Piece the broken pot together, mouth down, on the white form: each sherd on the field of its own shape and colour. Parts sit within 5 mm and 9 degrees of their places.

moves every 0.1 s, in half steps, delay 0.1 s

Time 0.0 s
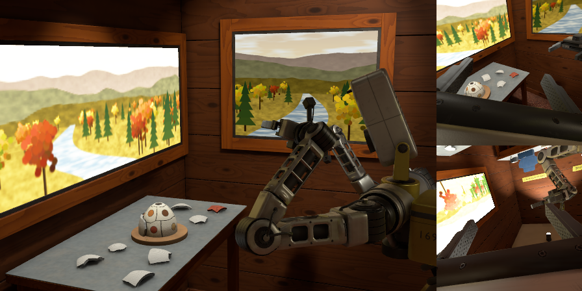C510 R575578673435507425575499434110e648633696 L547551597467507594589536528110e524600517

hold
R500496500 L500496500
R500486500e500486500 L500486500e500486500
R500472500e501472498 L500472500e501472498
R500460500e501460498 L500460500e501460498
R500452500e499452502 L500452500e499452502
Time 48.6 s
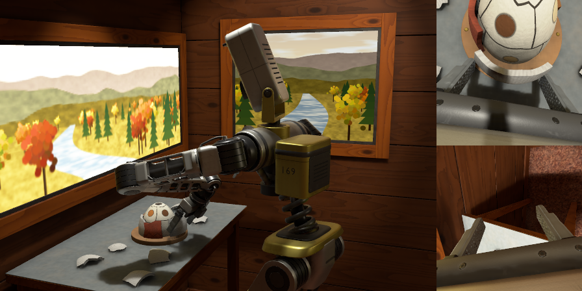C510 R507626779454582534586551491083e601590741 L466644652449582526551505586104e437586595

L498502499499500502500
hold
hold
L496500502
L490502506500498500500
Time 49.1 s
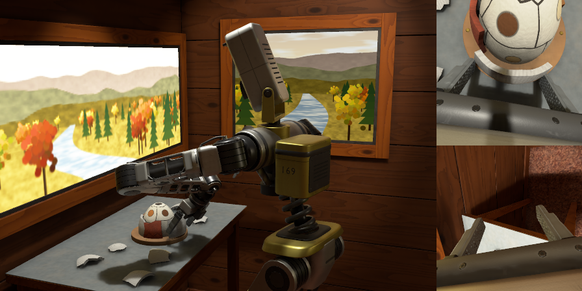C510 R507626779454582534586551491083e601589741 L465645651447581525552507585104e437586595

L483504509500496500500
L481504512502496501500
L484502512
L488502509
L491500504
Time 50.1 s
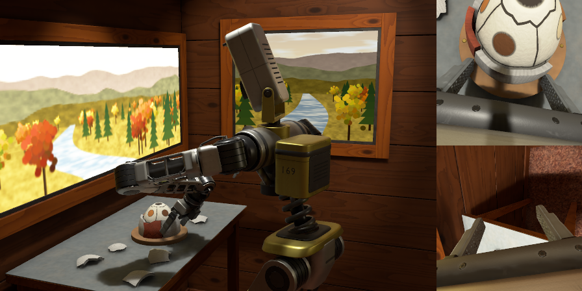C510 R507626779454582534586551491083e601589741 L460646654446581525550507586110e437585594

hold
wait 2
L506496497
L514490492
L520482486497500501500
L522478482495502501500e495478518
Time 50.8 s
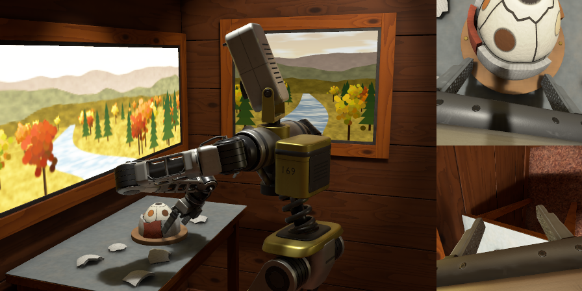C510 R507626779454582534586551491083e601589741 L462644653446581524550507586110e437585594

L518478480490506501500e493460524
L511482476485510503500e496454523
L501488475476514505500e497452521
L489492475471516506500e498460512
L483494477471516506500e498470503
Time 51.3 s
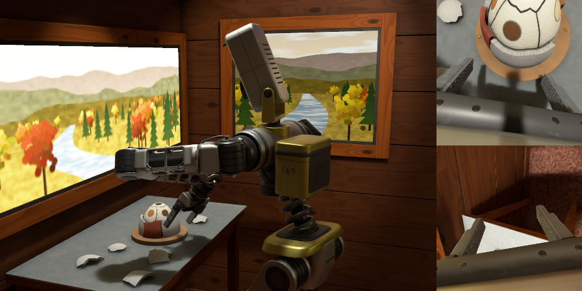C510 R507626779454582534586551491083e601590742 L464639647446582517557521579110e436576600

L483496477469518505500
L483496477470518504500
L483496477471518502500
L484496475469518501500
L484496475469518501500
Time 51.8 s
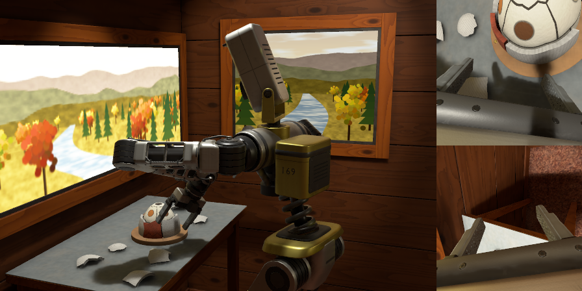C510 R507626779454582534586551491083e601590742 L460638640444583503568544559110e435569599

L484496475470518499500
L485496473469518498500
L485496473470518496500
L484496475471518495500
L485496473469518494500
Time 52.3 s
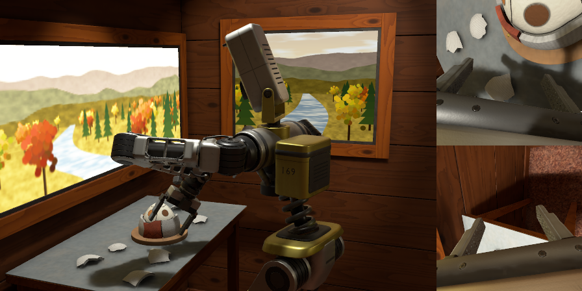C510 R507626779454582534586551491083e601590742 L456637634445583490576555534110e435564597

L488496472470518492500
L488496472471518490500
L488496472471518490500e501478491
L488496472472518489500e502480489
L487494474472518489500
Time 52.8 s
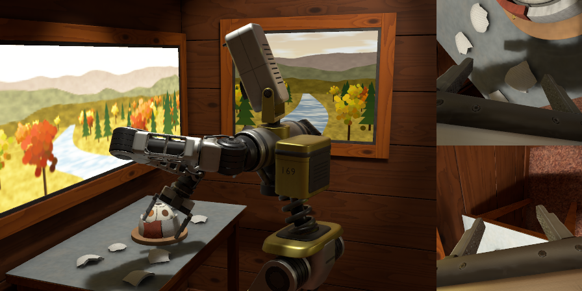C510 R507626779454582534586551491083e601590741 L452636625449582474585553501110e435559593

L488496472473518487500
L491496472474518485500e498500476
L491496472473516482500e500506477
L491496472473516482500e499498478
L491496472476518482500e503492483
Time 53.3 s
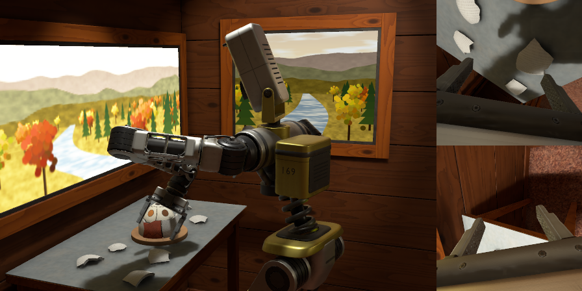C510 R507626779454582534586551491083e601590741 L449635617456581461589537474110e435557588

L493498473477518480500e500490479
L493498473478516478500
L493496473478516478500
L493496473479516476500
L493498475481514477500
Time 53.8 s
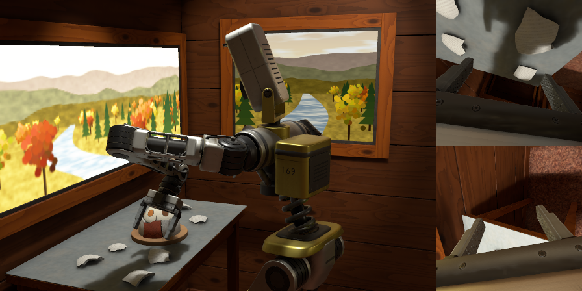C510 R507626779454582534586551491083e601590741 L447634610465579450588510454110e435556582

L497498485489508487500
L500500496498504496500
L500500500
hold
L499500497499500497500
L498500487493506489500
